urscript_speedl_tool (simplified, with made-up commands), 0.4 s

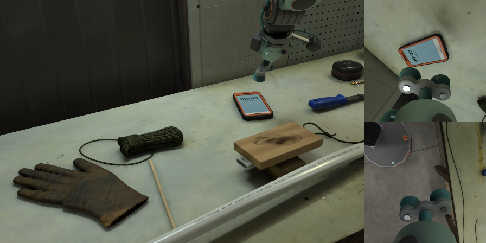R 688 211 507, -9 100 3, -44 -7 89, 40. L 184 318 849, -11 89 43, -59 29 -75, 40. Camera 1353, -3 46 88, 100 6 0

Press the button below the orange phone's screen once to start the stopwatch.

halt
